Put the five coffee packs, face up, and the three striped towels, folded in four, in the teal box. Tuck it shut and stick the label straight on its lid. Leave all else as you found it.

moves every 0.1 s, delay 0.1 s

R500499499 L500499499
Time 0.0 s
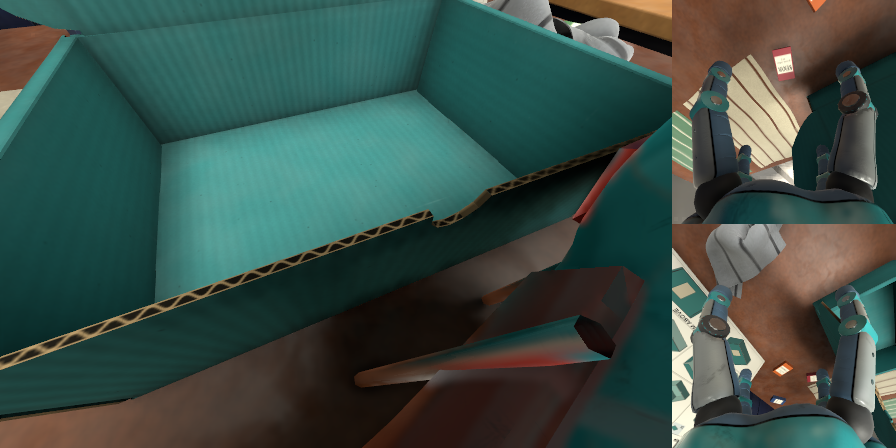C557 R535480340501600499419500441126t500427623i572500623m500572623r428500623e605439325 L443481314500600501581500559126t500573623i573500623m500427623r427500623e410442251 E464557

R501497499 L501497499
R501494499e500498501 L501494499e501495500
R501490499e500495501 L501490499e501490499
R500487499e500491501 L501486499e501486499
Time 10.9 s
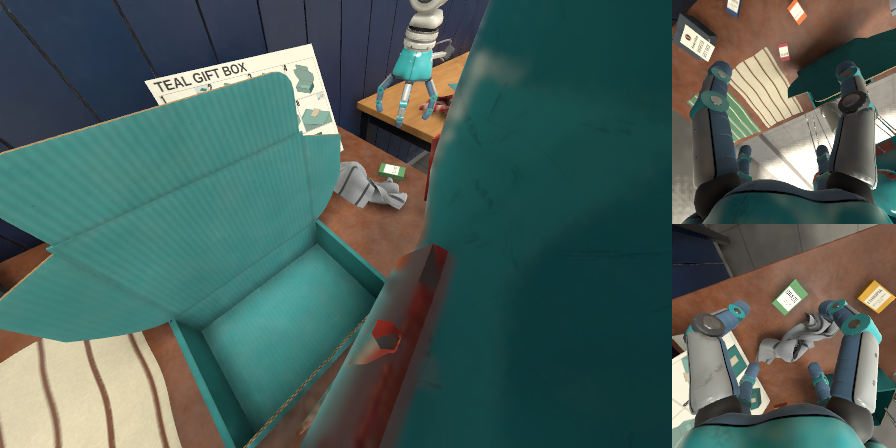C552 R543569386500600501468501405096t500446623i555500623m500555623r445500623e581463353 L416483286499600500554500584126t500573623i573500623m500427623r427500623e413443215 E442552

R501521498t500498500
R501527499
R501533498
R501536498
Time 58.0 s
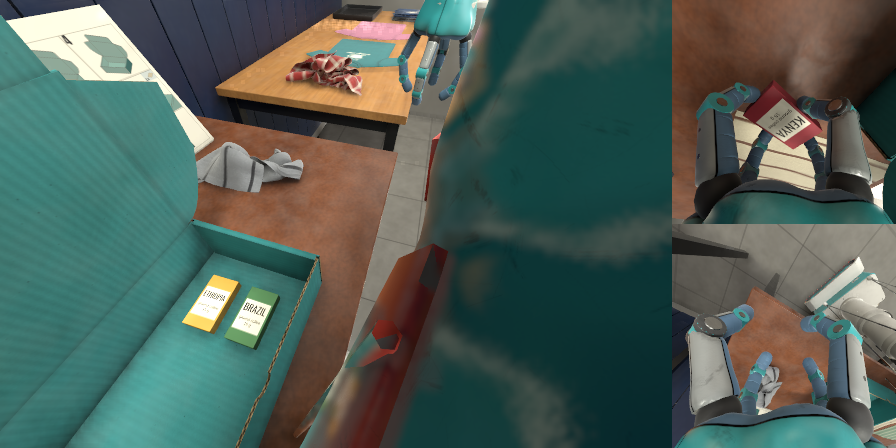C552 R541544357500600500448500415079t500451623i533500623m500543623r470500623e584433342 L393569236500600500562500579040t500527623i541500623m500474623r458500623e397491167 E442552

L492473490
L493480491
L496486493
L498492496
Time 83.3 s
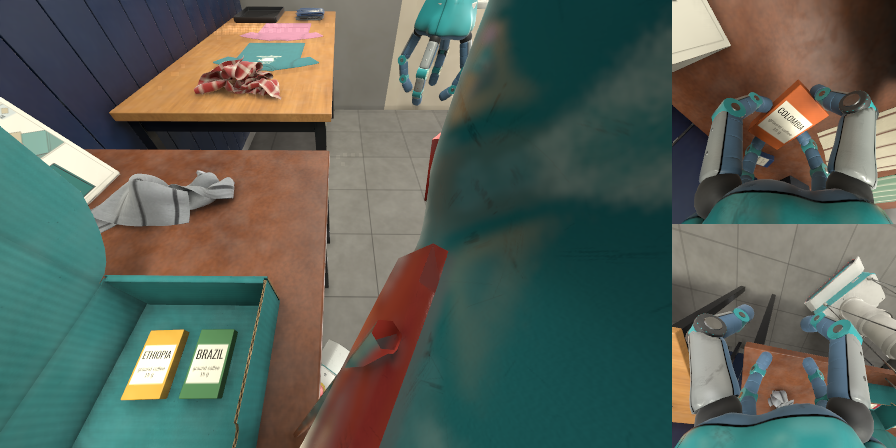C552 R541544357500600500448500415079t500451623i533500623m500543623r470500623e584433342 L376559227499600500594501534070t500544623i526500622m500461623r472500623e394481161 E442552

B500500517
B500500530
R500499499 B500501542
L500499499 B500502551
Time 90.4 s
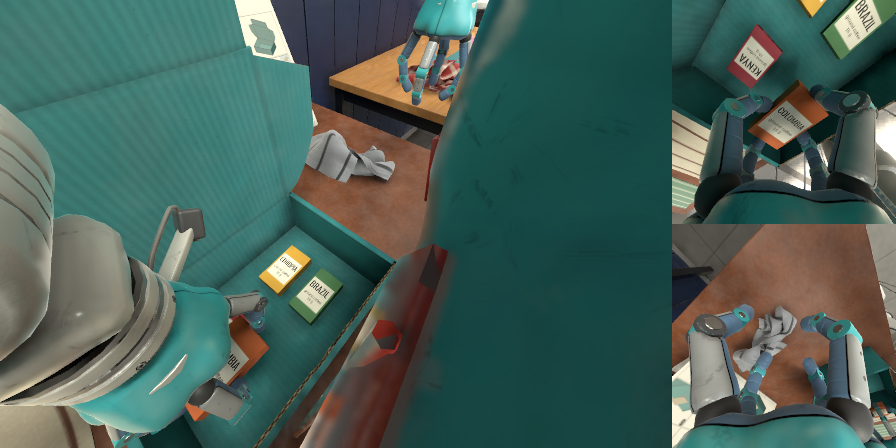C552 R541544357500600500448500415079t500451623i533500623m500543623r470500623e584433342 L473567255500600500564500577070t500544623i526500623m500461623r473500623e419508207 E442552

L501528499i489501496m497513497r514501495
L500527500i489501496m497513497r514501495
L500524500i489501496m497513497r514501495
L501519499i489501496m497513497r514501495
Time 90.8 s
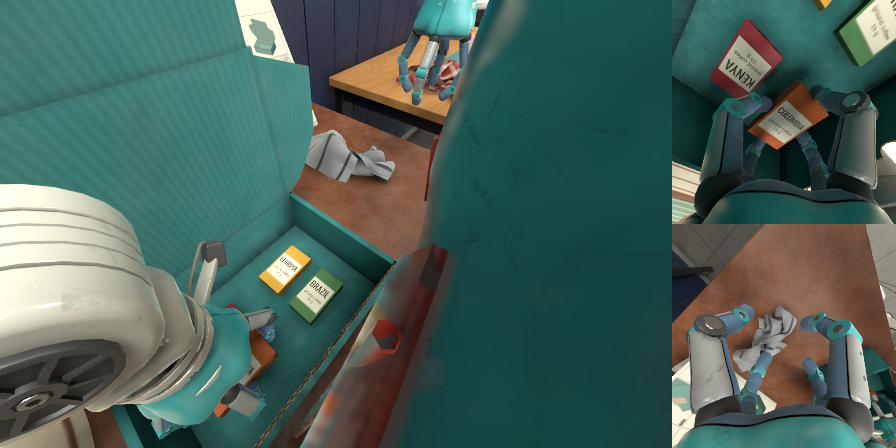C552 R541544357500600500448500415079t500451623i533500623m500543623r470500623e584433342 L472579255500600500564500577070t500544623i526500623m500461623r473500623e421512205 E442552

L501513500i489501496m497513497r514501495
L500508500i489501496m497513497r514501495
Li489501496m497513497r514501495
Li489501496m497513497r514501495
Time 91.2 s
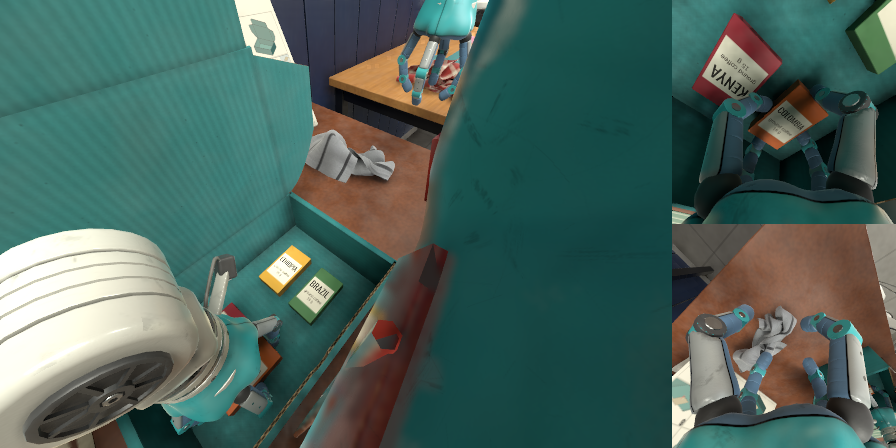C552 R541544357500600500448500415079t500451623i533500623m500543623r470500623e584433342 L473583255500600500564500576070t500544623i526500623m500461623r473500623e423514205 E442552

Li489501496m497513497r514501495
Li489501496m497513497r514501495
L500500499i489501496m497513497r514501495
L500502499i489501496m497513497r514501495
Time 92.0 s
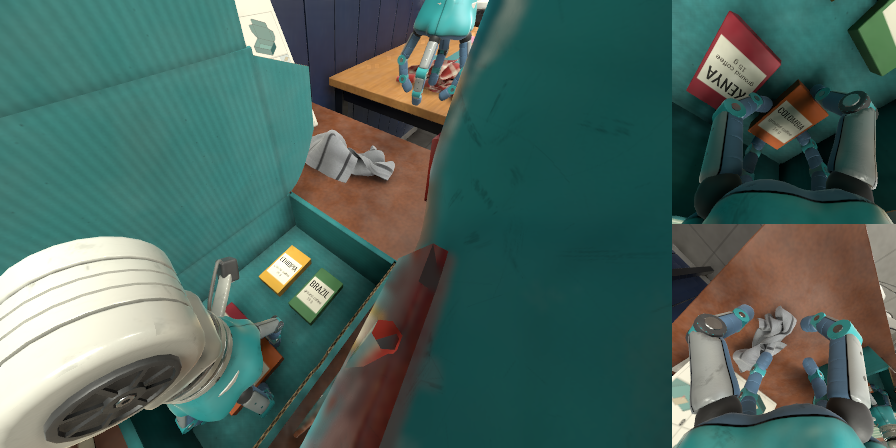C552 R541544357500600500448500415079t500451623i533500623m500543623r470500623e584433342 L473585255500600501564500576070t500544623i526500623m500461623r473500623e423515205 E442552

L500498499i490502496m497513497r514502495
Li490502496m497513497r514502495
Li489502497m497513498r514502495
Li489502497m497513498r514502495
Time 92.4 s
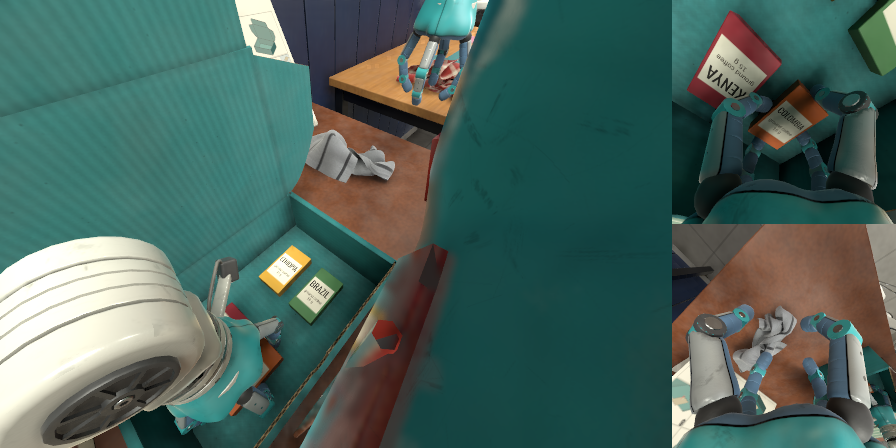C552 R541544357500600500448500415079t500451623i533500623m500543623r470500623e584433342 L473584255500600500564500576070t500544623i526500622m500461623r473500623e423514204 E442552

Li489502497m497513498r514502495
Lt500507500i503500500m500495500r497500500
Lt500510500
Lm500494500
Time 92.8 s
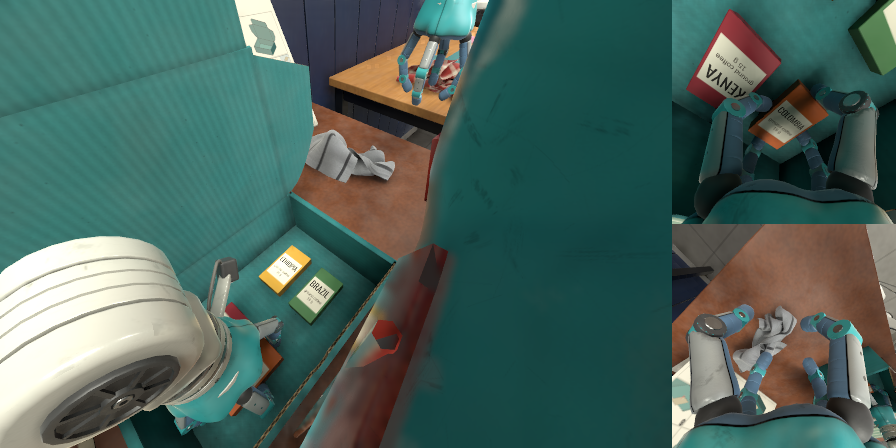C552 R541544357500600500448500415079t500451623i533500623m500543623r470500623e584433342 L473584255500600500564500577078t500549623i528500623m500458623r470500623e423514204 E442552

Lt500504499i502500499m500495500r497500499
L500499500t500498500i503500499m500498500r499500500
Lt500496500i503500500m500501500
hold
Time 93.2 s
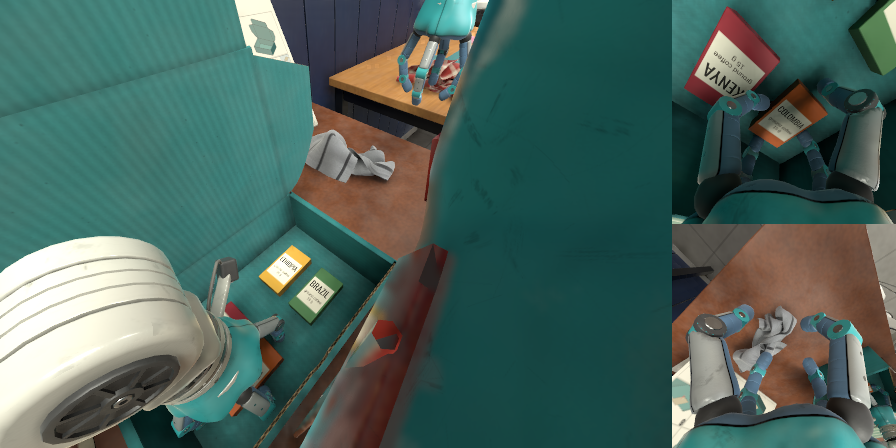C552 R541544357500600500448500415079t500451623i533500623m500543623r470500623e584433342 L473584255500600500564500577083t500551623i530500622m500455623r469500623e423514204 E442552

hold
Li501500501
Li500500501
hold
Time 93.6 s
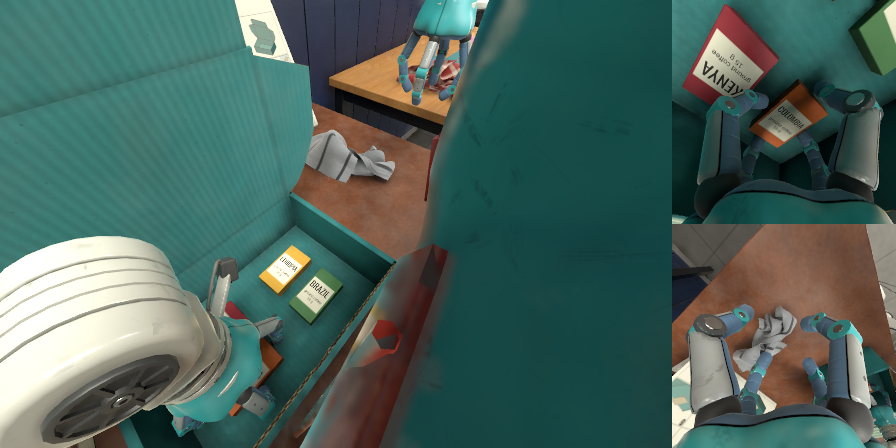C552 R541544357500600500448500415079t500451623i533500623m500543623r470500623e584433342 L473584255500600500564500577080t500550623i531500623m500456623r469500623e423514204 E442552

hold
L500484500
L500468501499499501500
L500462502
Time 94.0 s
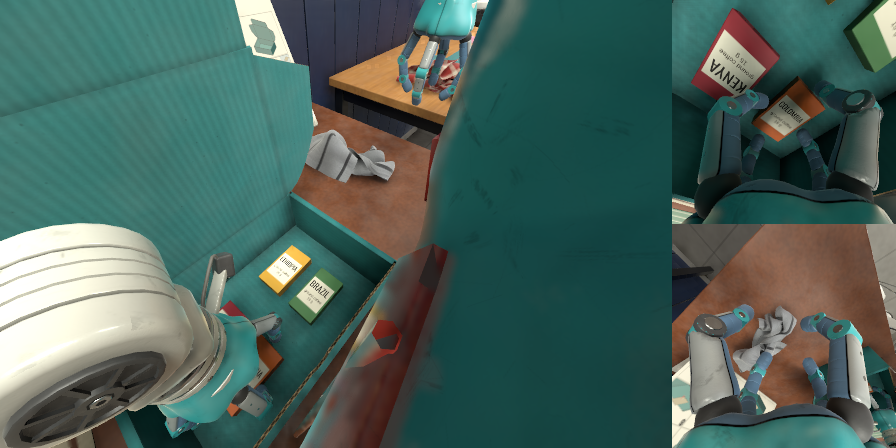C552 R541544357500600500448500415079t500451623i533500623m500543623r470500623e584433342 L472578255500600500564500577080t500550623i531500623m500456623r469500623e421512206 E442552

L500463501500500500500
L499463500m500499500
L498466500
L499479500
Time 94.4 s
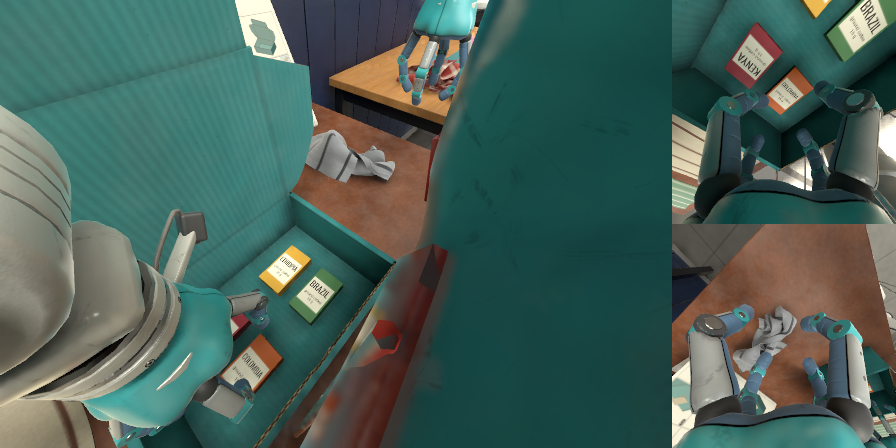C552 R541544357500600500448500415079t500451623i533500623m500543623r470500623e584433342 L472562256500600500564500577081t500550623i531500623m500456623r469500623e418505208 E442552

L500492500
hold
hold
L495498494t500497500i515500500m500498500r485500500
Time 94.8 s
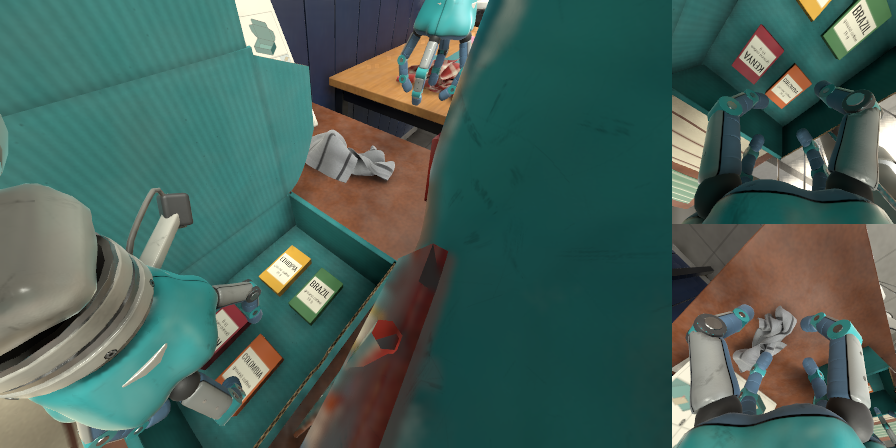C552 R541544357500600500448500415079t500451623i533500623m500543623r470500623e584433342 L472560256500600500564500577081t500550623i531500623m500455623r469500623e417504208 E442552

L489497488t500505500i524500500m500490500r476500500
L483496482t500508500i523500499m500488500r477500500
L478495477
L473494473i507500499
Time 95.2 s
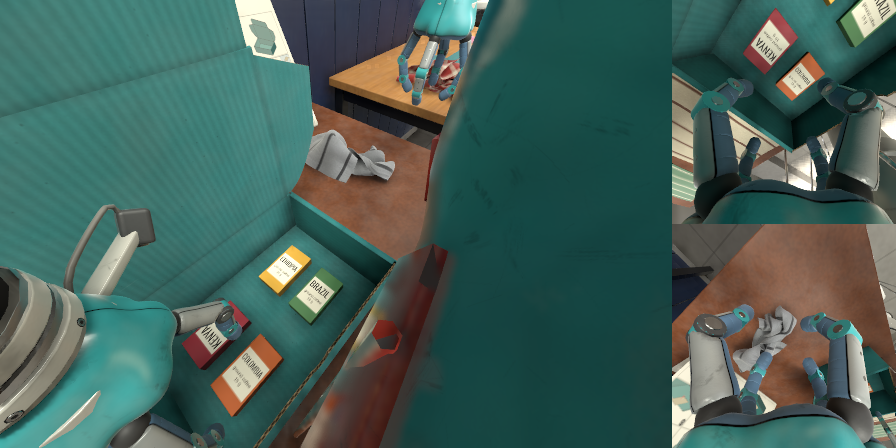C552 R541544357500600500448500415079t500451623i533500623m500543623r470500623e584433342 L464559248500600500564500577097t500556623i554500623m500445623r446500623e411502200 E442552

L470493471i503500500
L468494470
L468495469
L468496470
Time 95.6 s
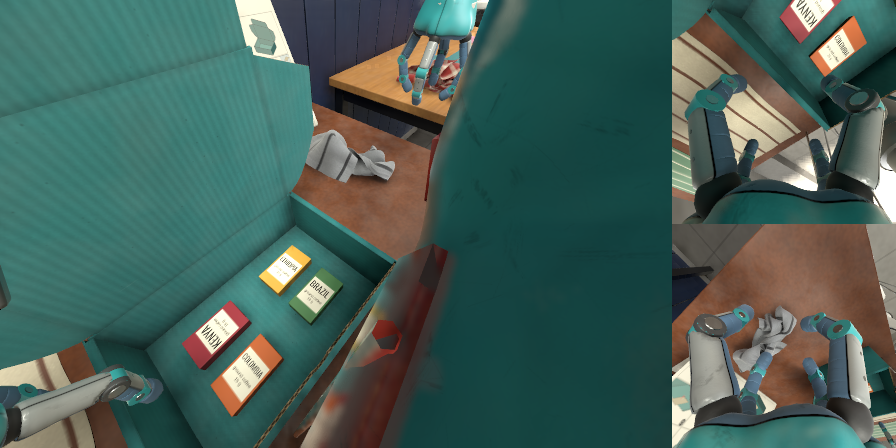C552 R541544357500600500448500415079t500451623i533500623m500543623r470500623e584433342 L450557235500600500564500577100t500557623i557500623m500443623r444500623e401497183 E442552

L467497471
L466497472
L465497472500501500500
L464498473
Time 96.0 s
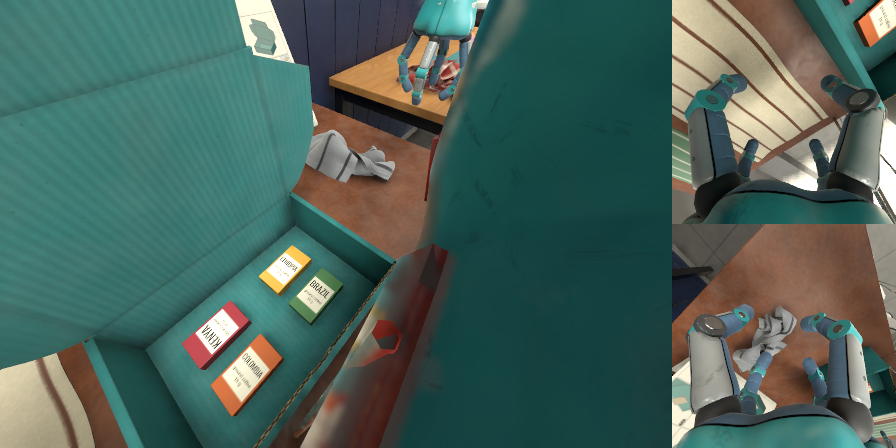C552 R541544357500600500448500415079t500451623i533500623m500543623r470500623e584433342 L435556223500600500564500577100t500557623i557500623m500443623r444500623e396490163 E442552

L464498474500501500500
L464498474500501500500
L464497475500502500500
L463497475
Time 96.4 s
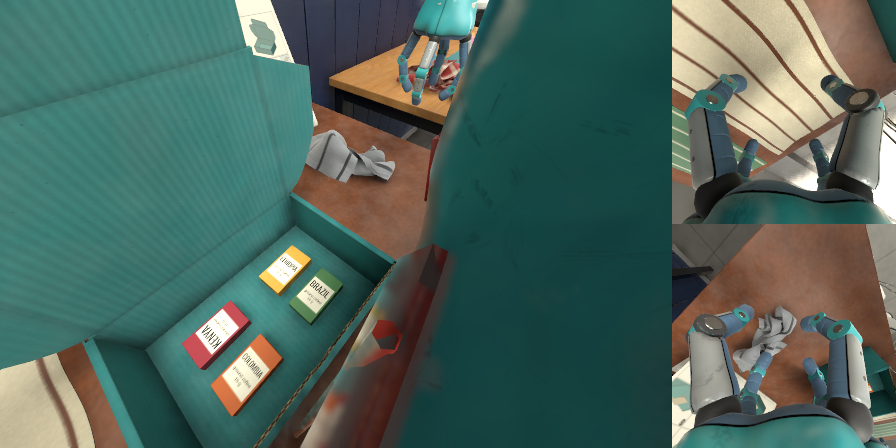C552 R541544357500600500448500415079t500451623i533500623m500543623r470500623e584433342 L418555212500600500566500575100t500557623i557500623m500443623r444500623e396481146 E442552

L463498475500501500500
L464499475500502500500
L464498475
L464498474500502500500
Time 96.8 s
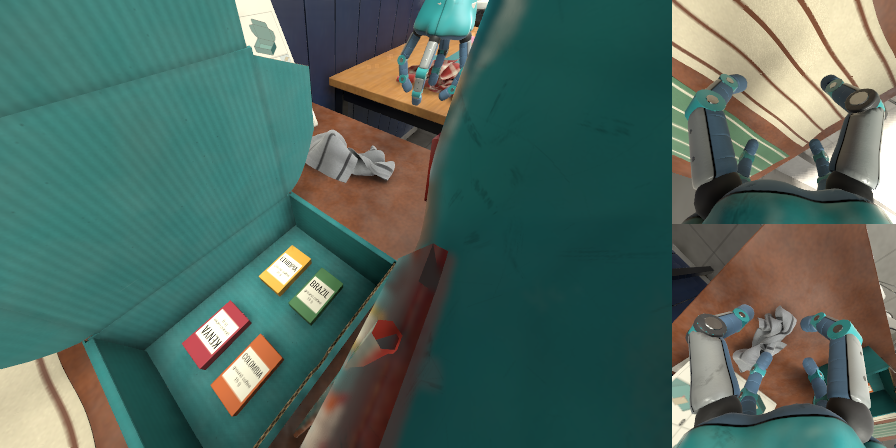C552 R541544357500600500448500415079t500451623i533500623m500543623r470500623e584433342 L402555201500600500568500574100t500557623i557500623m500443623r444500623e400474133 E442552

L464498473
L465499473500501500500
L465499473500501500500
L465499473500502500500
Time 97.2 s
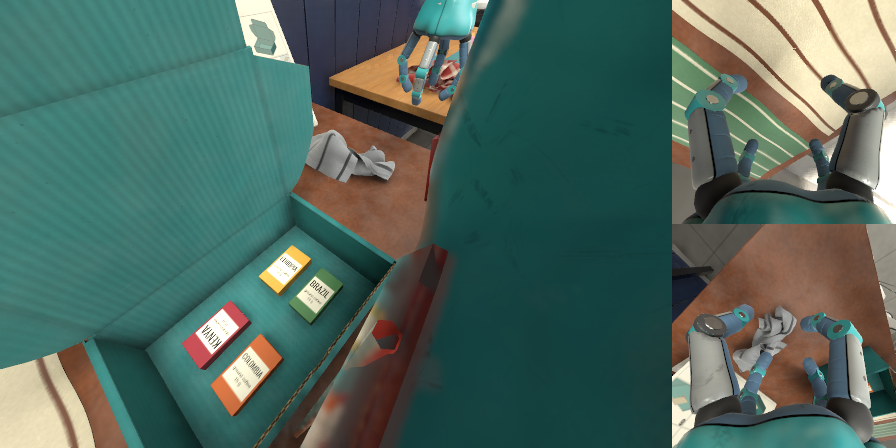C552 R541544357500600500448500415079t500451623i533500623m500543623r470500623e584433342 L386555189500600500569500572100t500557623i557500623m500443623r444500623e403469126 E442552

L465498473
L466498472500501500500
L466498472500502500500
L466499472
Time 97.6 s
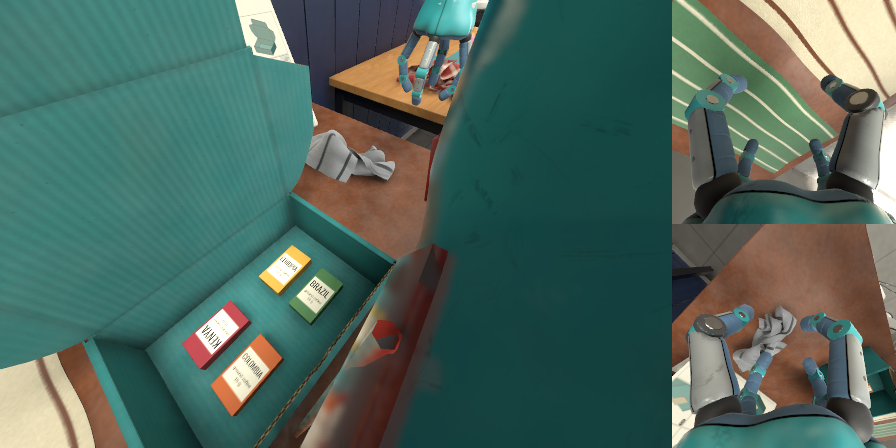C552 R541544357500600500448500415079t500451623i533500623m500543623r470500623e584433342 L370555177500600500571500570100t500557623i557500623m500443623r444500623e405468122 E442552

L465499472500501501500
L466499472500501501500
L467498472500502500500
L471498475
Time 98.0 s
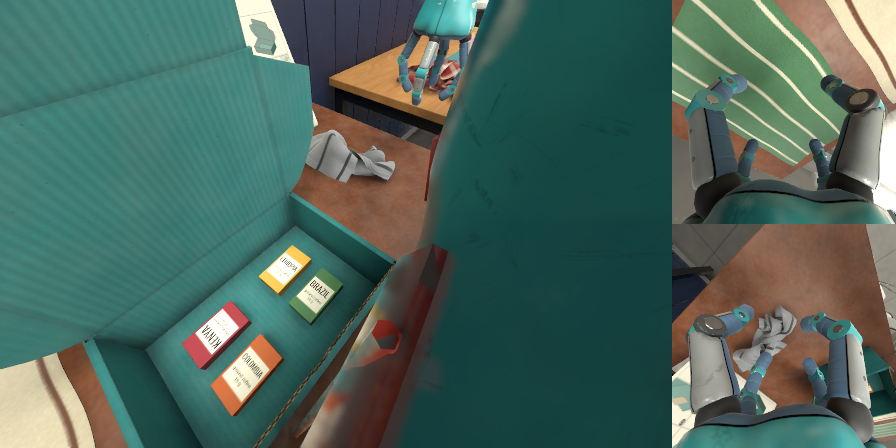C552 R541544357500600500448500415079t500451623i533500623m500543623r470500623e584433342 L354555164500600500573500569100t500557623i557500623m500443623r444500623e405469123 E442552

L476499479500501500500
L482499484e497501506
L487499489500501501500
L493499495
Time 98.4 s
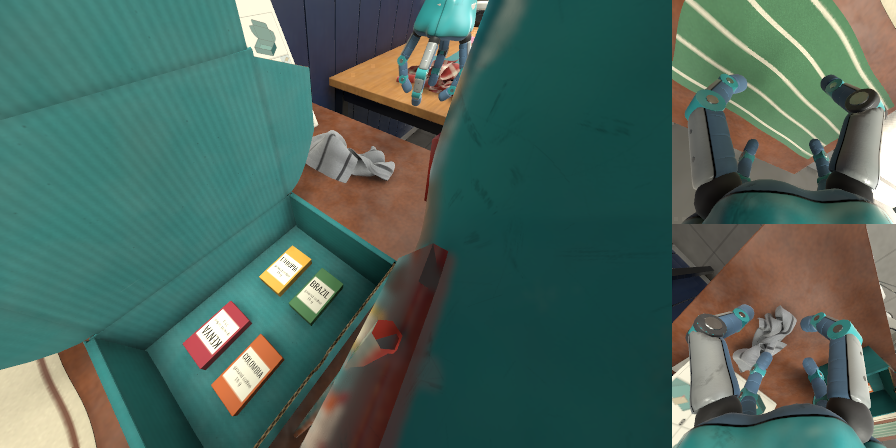C552 R541544357500600500448500415079t500451623i533500623m500543623r470500623e584433342 L346555157500600500574500568100t500557623i557500623m500443623r444500623e404471125 E442552

hold
L500498499
hold
hold
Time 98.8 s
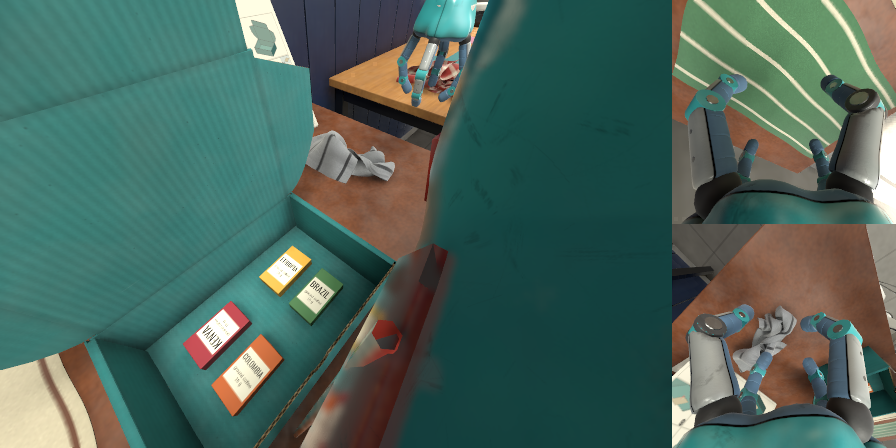C552 R541545357500600500448500415079t500451623i533500623m500543623r470500623e584433342 L345555156500600500574500567100t500557623i557500623m500443623r444500623e404471125 E442552

hold
hold
L501498501
hold
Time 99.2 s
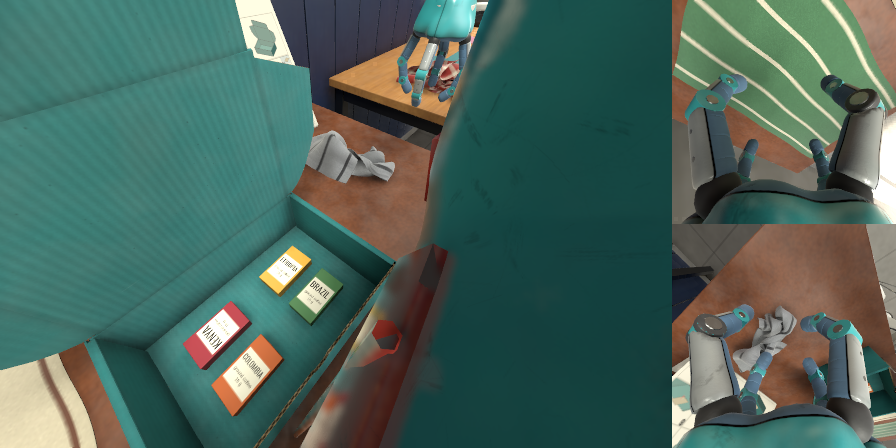C552 R541545357500600500448500415079t500451623i533500623m500543623r470500623e584433342 L345555157500600500574500567100t500557623i557500623m500443623r444500623e404471125 E442552

L500499500
hold
hold
B500500497
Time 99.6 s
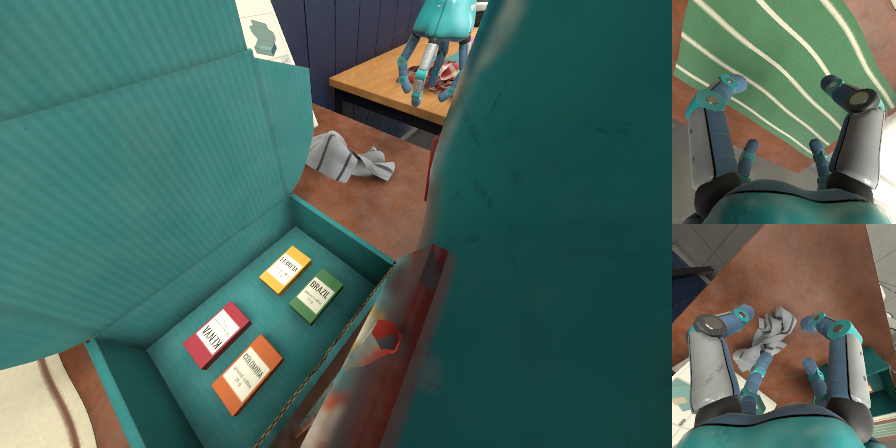C552 R541545357500600500448500415079t500451623i533500623m500543623r470500623e584433342 L345555157500600500574500567100t500557623i557500623m500443623r444500623e403471125 E442552

B500500490
B500500479
B500500467
R502499499 L501498501 B500499457
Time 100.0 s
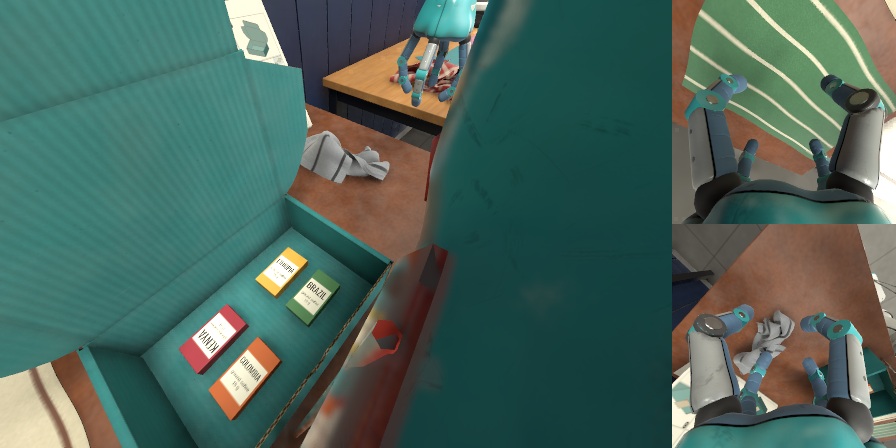C552 R541544357500600500448500415079t500451623i533500623m500543623r470500623e584433343 L345555157500600500574500567100t500557623i557500623m500443623r444500623e403471125 E442552

B500498449
B500497441
R501499500 L500499501 B500496434
B500494430
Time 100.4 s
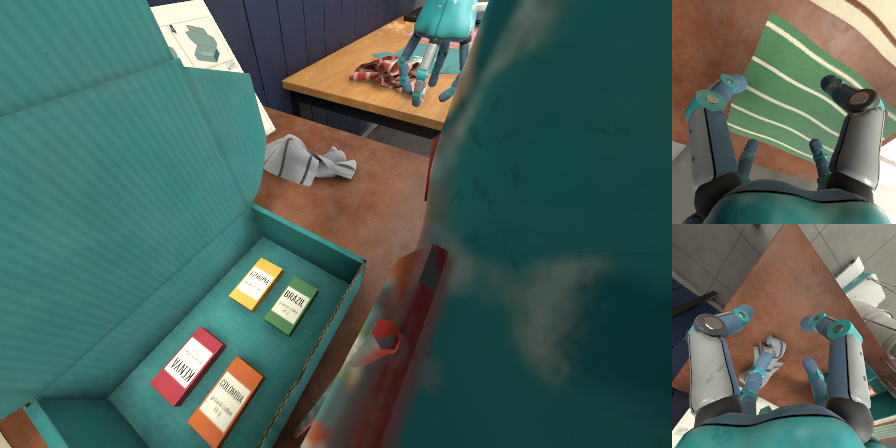C552 R541545356500600500448500415079t500451623i533500623m500543623r470500623e584433342 L345555157500600500574500567100t500557623i557500623m500443623r444500623e403471125 E442552

R501499500 B500492426
B500491423
B500489421
L500499500 B501486421
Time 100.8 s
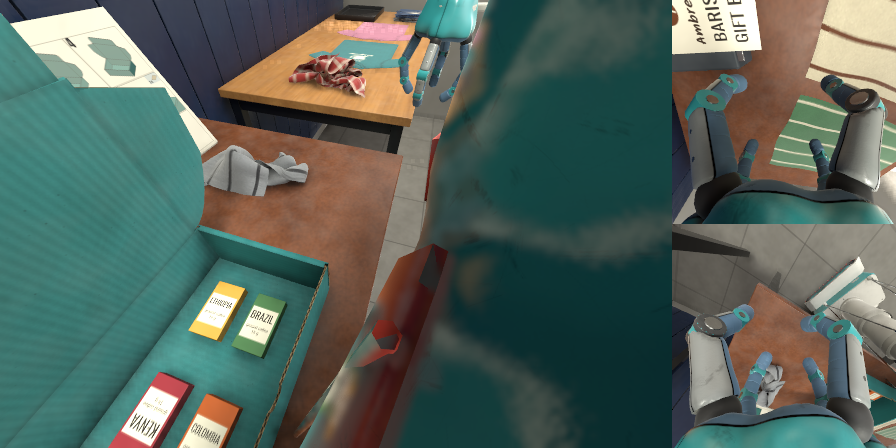C552 R542545356500600500448500415079t500451623i533500623m500543623r470500623e584433342 L345555157500600500574500567100t500557623i557500623m500443623r444500623e403471126 E442552

B501484424
R500499501 B501482430
B502481432
B503479436
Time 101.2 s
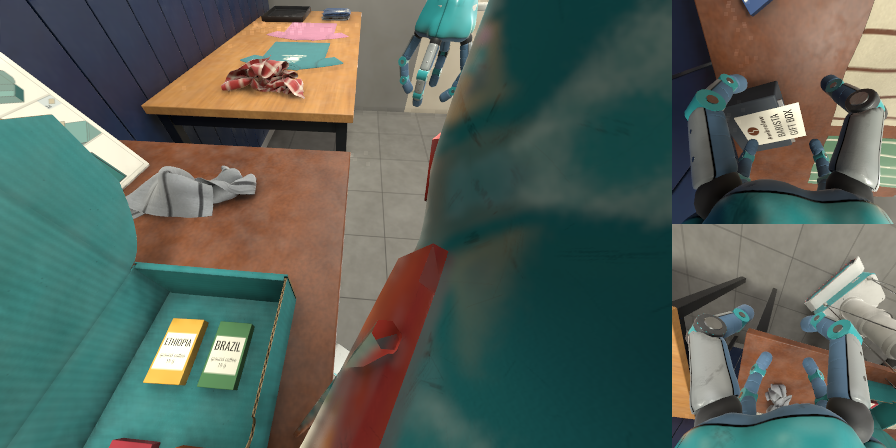C552 R542544357500600500448500415079t500451623i533500623m500543623r470500623e584433342 L345555157500600500574500568100t500557623i557500623m500443623r444500623e403471126 E442552

B504477446
L500499500 B504476458
B504475468
R499498499 L501499498 B503474479
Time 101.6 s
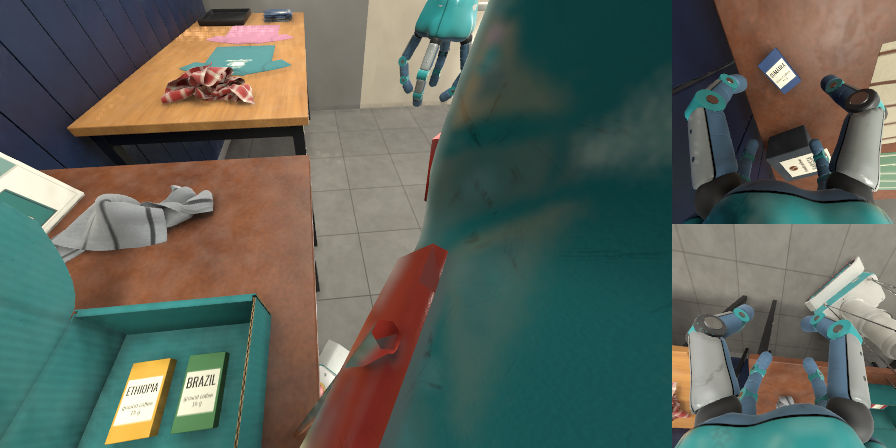C552 R542545357500600500448500415079t500451623i533500623m500543623r470500623e584433342 L345555157500600500574500567100t500557623i557500623m500443623r444500623e403471126 E442552

B502473488
L501498499
L502498498
hold
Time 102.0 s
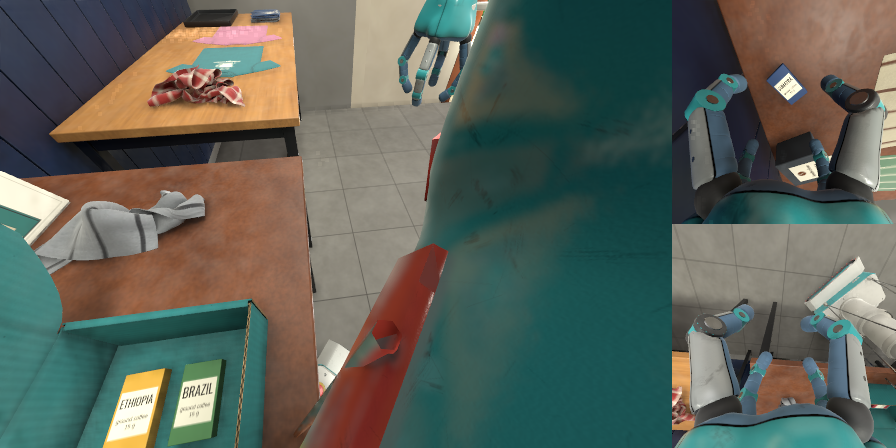C552 R541544357500600500448500415079t500451623i533500623m500543623r470500623e584433342 L345555157500600500574500567100t500557623i557500623m500443623r444500623e403471125 E442552

R500499500
hold
hold
hold
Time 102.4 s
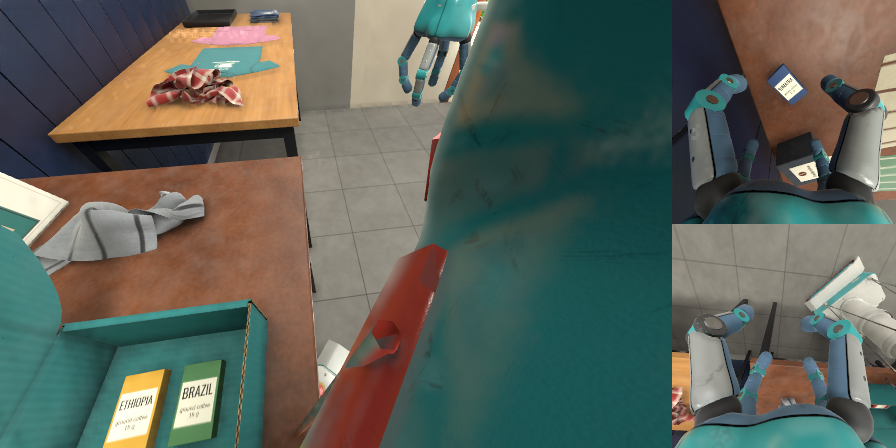C552 R541544357500600500448500415079t500451623i533500623m500543623r470500623e584433342 L345555157500600500574500567100t500557623i557500623m500443623r444500623e404471125 E442552

hold
hold
hold
L501505499 B500500500
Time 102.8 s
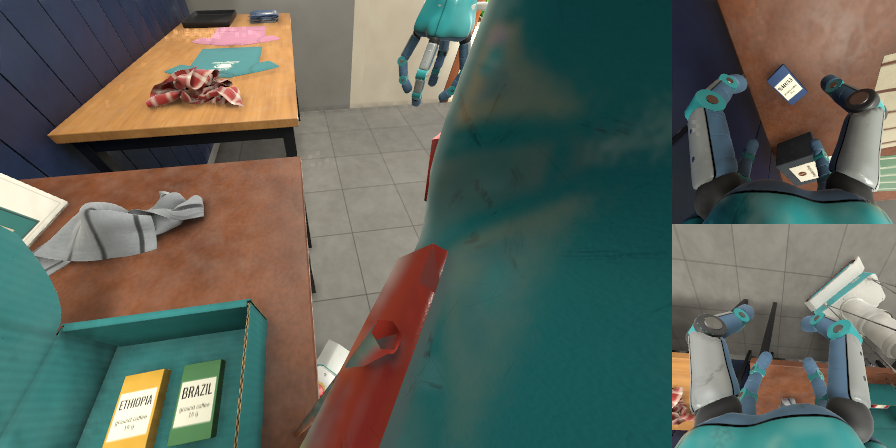C552 R541544357500600500448500415079t500451623i533500623m500543623r470500623e584433342 L345555157500600500574500567100t500557623i557500623m500443623r444500623e404471125 E442552

L503513498500501500500
L504521498
L503527496500501500500
R499499500 L503533497
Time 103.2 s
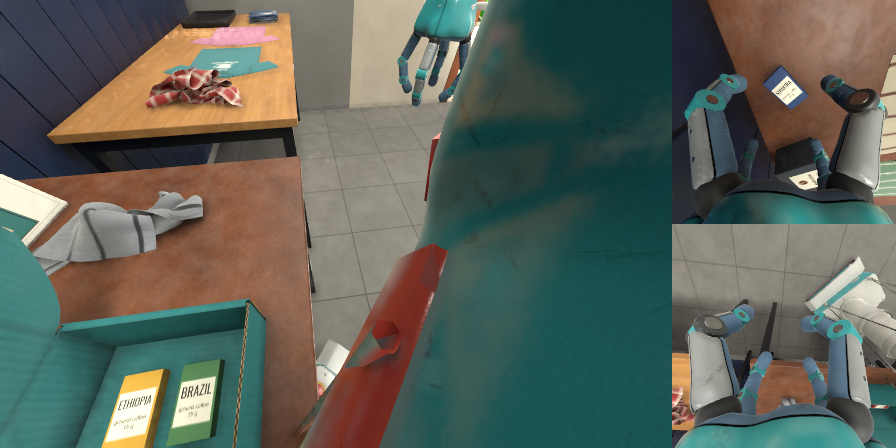C552 R541544357500600500448500415079t500451623i533500623m500543623r470500623e584433342 L346564156500600500575500566100t500557623i557500623m500443623r444500623e403476127 E442552

L503536497
L502532498
L501527499500500500500
L500521499
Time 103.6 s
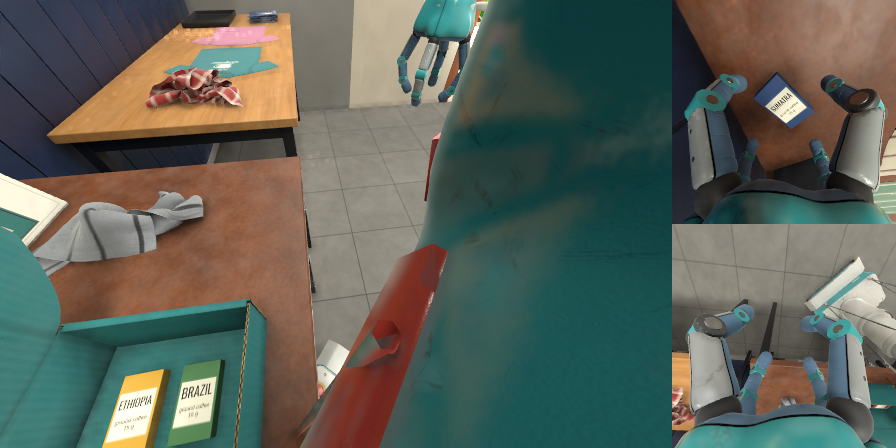C552 R541544357500600500448500415079t500451623i533500623m500543623r470500623e584433343 L347579155500600500575500566100t500557623i557500623m500443623r444500623e403486131 E442552

L500514500
L501506500
L501501500
hold
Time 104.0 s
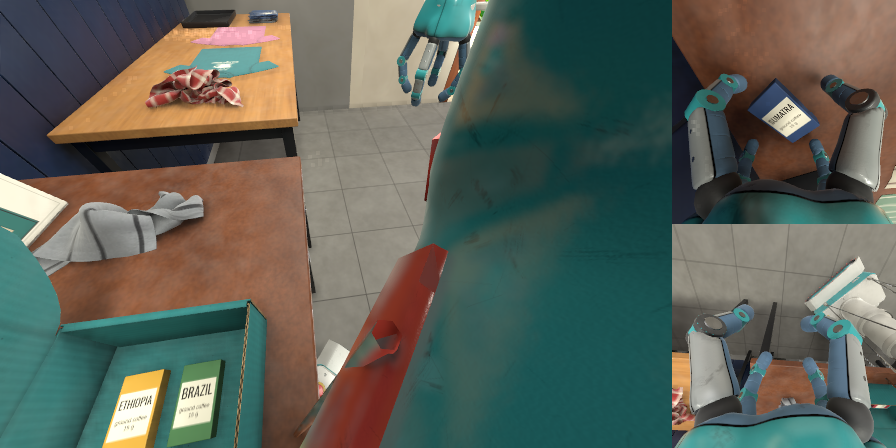C552 R541544357500600500448500415079t500451623i533500623m500543623r470500623e584433343 L347583155500600500575500566100t500557623i557500623m500443623r444500623e403489133 E442552

hold
L500500500
L500501500
L500503500
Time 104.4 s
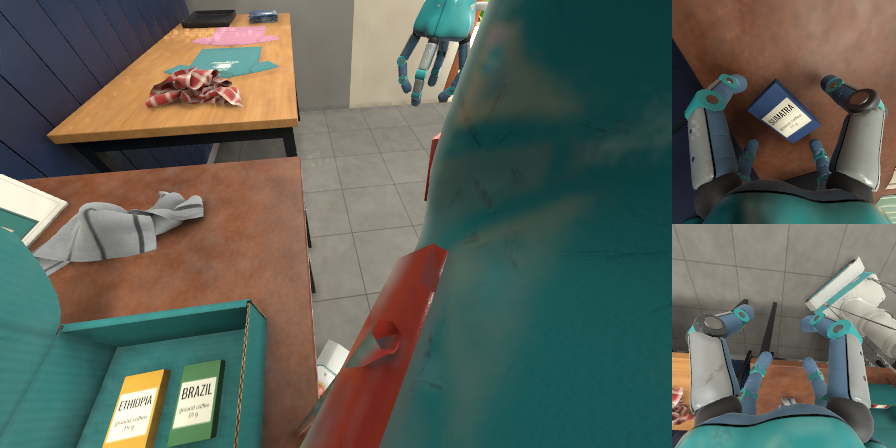C552 R541544357500600500448500415079t500451623i533500623m500543623r470500623e584433342 L347584155500600500575500566100t500557623i557500623m500443623r444500623e403489133 E442552

L500503499
L501504500
L501504500
L500503500
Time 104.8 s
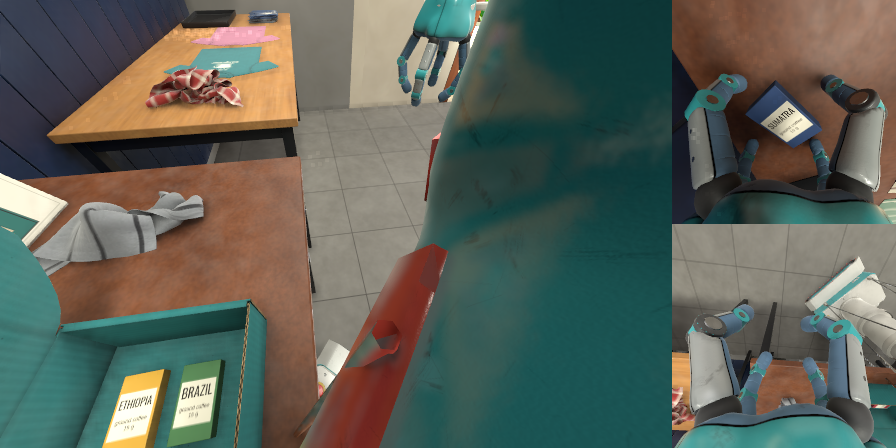C552 R541544357500600500448500415079t500451623i533500623m500543623r470500623e584433342 L347586155500600500575500566100t500557623i557500623m500443623r444500623e403491134 E442552

L500503500
L501504500
L501499500 B500500500
hold
